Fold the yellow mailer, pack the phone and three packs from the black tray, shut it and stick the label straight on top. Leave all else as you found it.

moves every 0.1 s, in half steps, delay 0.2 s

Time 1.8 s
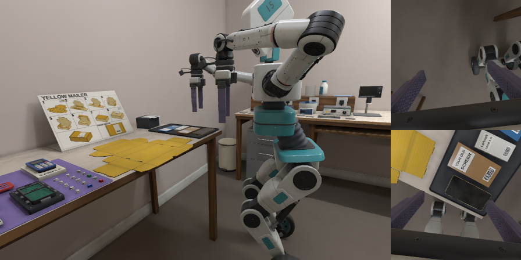C513 R504533532500600500525500597128e543481595 L529530440500600500525500597128e581469386

hold
R500496500 L500496500
R500482500e500482500 L500482500e500482500
R500466500e500466500 L500466500e500464500
R500454500e500456500 L500456500e500456500
R500448500e502454498 L500448500e500456502
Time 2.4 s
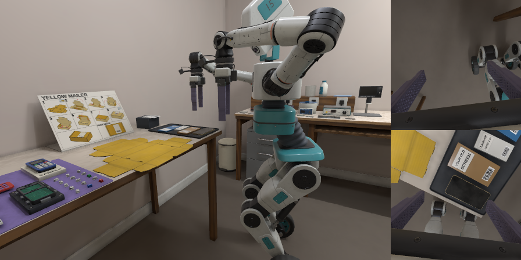C513 R504530532500600500525500597128e543480595 L529527440500600500525500597128e581467387

R500454500e502458498 L500454500e500460502
R500464500e500464500 L500464500e500464500
R500466500e500464500 L500466500e500464498
R500464500e500462500 L500462500e500462498
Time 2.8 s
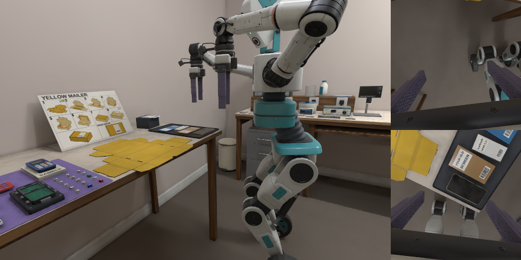C513 R504520532500600500525500597128e543470595 L530517440500600500525500597128e582458387

R500464500e500462500 L500464500e500462500
R500474500e498468502 L500474500e500466498
Le500482498
hold
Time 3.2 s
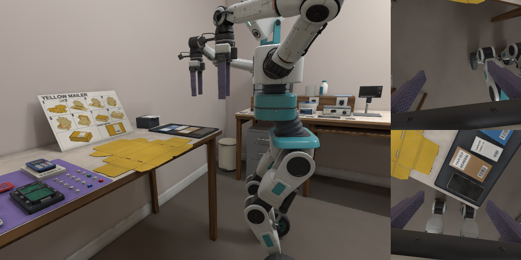C513 R504512532500600500525500597128e543461595 L529509440500600500525500597128e582449387

hold
hold
hold
hold
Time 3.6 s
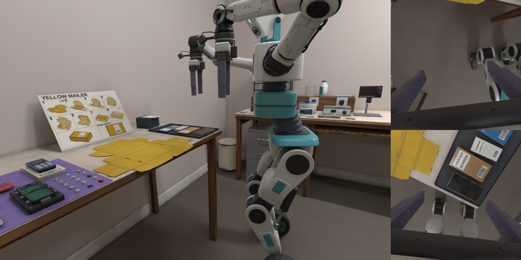C513 R504511532500600500525500597128e543460595 L529508440500600500525500597128e581447386

B499500505
B497500513
B495500521
B492500529
B490500537
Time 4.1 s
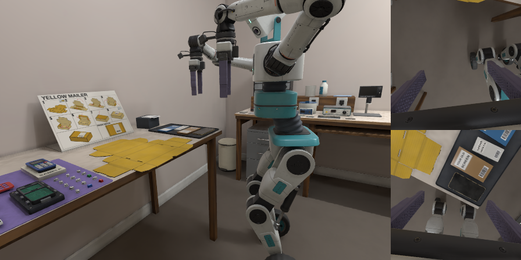C513 R504511530500600500523500597128e542459594 L531508439500600500523500597128e584447386

L502500500 B489499544
R500500498 B488499551
R500500498 L502500500 B486499557
L502500498 B484499563
